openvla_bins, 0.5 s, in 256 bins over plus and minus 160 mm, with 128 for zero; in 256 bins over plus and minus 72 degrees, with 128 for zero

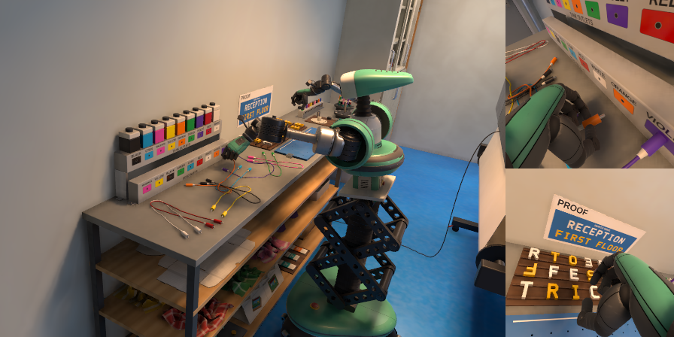R 238 -330 2198, -35 86 38, -57 -52 64, 12, tips 17 28 107, 17 66 108, 6 43 75, -10 41 66, -22 39 60. L -120 -45 1927, -37 73 58, 66 -23 71, 2, tips 17 -35 105, 19 -57 108, 7 -46 62, -10 -44 56, -22 -42 51. Base. Camera 756, 9 -92 -39

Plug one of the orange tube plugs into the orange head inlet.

128 128 128 128 128 128 32 128 128 128 128 128 128 128 128 128 128 128 128 128 128 128 108 122 136 127 116 118 0 128 128 128 128 128 128 128 128 128 128 128 128 128 128 128 128 128 128
